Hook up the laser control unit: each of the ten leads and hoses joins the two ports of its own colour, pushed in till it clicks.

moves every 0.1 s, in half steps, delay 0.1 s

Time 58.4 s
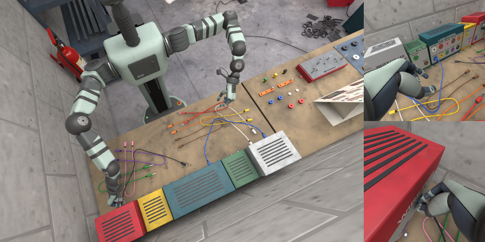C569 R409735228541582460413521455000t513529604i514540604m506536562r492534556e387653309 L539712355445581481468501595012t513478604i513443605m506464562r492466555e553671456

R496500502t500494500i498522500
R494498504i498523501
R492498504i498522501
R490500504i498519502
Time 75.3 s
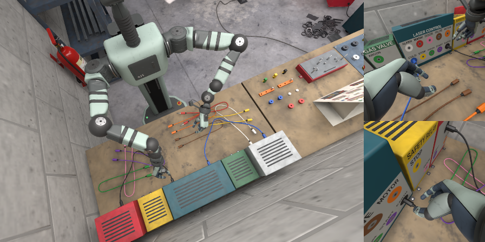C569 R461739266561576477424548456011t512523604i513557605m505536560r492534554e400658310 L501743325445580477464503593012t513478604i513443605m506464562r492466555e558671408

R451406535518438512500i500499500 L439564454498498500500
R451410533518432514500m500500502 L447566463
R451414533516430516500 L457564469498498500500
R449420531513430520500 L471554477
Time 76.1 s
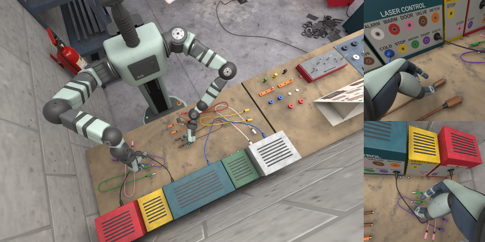C569 R439705280524588542482546413011t512523604i513557605m505536562r492534555e379633318 L487764313446580475463504593012t513478604i513443605m506464562r492466555e547686387

R463452523499430524500 L498502502
R469460521495428524500
R476468517491430524500
R484478514492438520500
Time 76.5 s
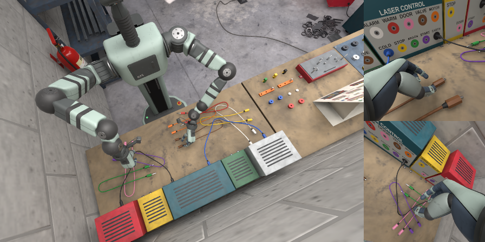C569 R431696284485590541521543412011t512523604i513557605m505536562r492534555e380623323 L486765313446580475463504593012t513478604i513443605m506464562r492466555e546687387

R490484512492446516500
R494492508494460512500
R496496506496476506500 L500498502
R496498504498488502500
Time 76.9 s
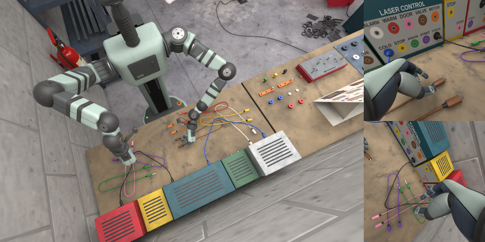C569 R429694285466589529543542420011t512523604i513557605m505536562r492534555e381620326 L487764313446580475463504593012t513478604i513443605m506464562r492466555e546687387

R498498502
hold
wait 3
R500500504
R500500506
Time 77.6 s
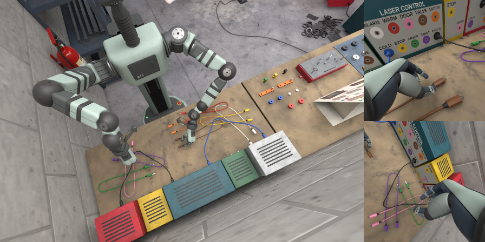C569 R429694285466590528544542421011t512523604i513557605m505536562r492534555e381620326 L487764313446580475463504593012t513478604i513443605m506464562r492466555e546687387

hold
hold
hold
L498504500e498508500
L494510498e494512496
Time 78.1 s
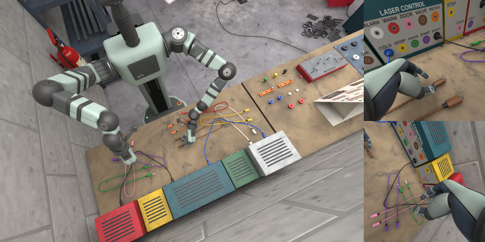C569 R429694286466590528544542421011t512523604i513557605m505536562r492534555e381620326 L487765313446580475463504593012t513478604i513443605m506464562r492466555e546687387

L490516494e486516488
L486522490500502498500e482518484
L486524492
L488520496
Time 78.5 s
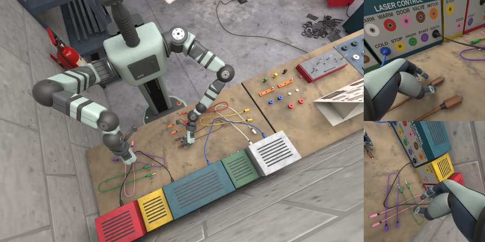C569 R429694286466590528544542421011t512523604i513557605m505536562r492534555e381620326 L484769311446581476464504593012t513478604i513443605m506464562r492466555e543691385

L492514500
L496510500t500499500i500501500
L498506500t499495500i500504500
hold
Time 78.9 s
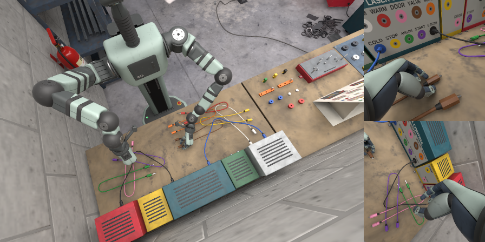C569 R429694286466590528544542421011t512523604i513557605m505536562r492534555e381620326 L483772311446581476464504593012t514478604i513443605m506464562r492466555e542692384

L496506500i500505500
Lt498495500i500505500
L498500500t498495500i500505500
L498490502t498499500i500501500
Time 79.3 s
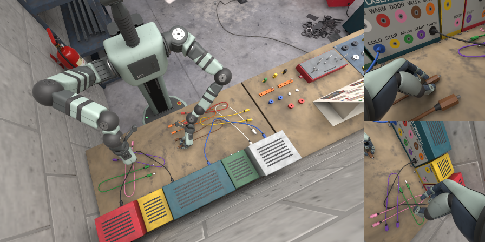C569 R429694286466590528544542421011t512523604i513557605m505536562r492534555e381620326 L483772311446580476464504593006t515474605i513448606m506464562r492466555e542692383

L500474502t499490496i502510496r500500499
L500460502t502481492i504520491m500500498r500500498
R498498504498500500500 L500464504t502484494i503516494m500500497
L500474504t502488496i501511496r500500497
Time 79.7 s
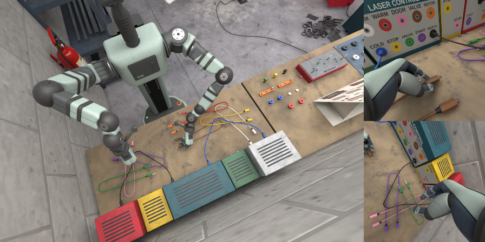C569 R429694286466590528544542421011t512523604i513557605m505536562r492534555e381620326 L483766310446581476464504593003t513473604i515450605m506464561r492466554e544688384

Lm500500497
Lm500500497r500500498
Lr500500498
hold
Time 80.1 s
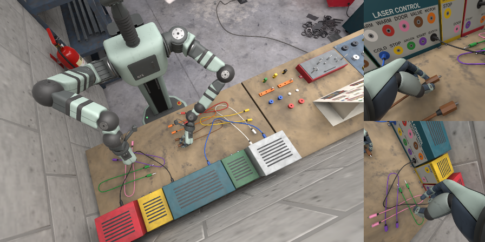C569 R429694286466590528544542420011t512523604i513557605m505536562r492534555e381620326 L483764311446581476464504593004t514473604i513450605m506464557r492466551e544687384

L496498502m500500497r500500498
L486496500
L472492495r500499498
L452484489
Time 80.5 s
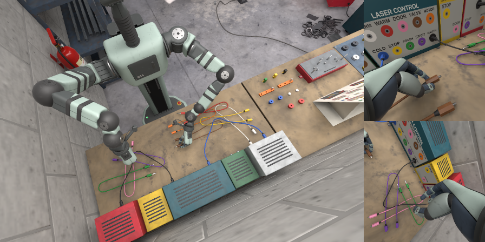C569 R429694286466590528544542420011t512523604i513557605m505536562r492534555e381620326 L480764310446581476464504593004t514473604i513450605m506464554r492466549e543687382

L438476480500498500500t502488496m500499499e471504465
L439464474502494500500e467502463
L453456473504486502500r500499499e469490463
L483454472508472504500e477488471
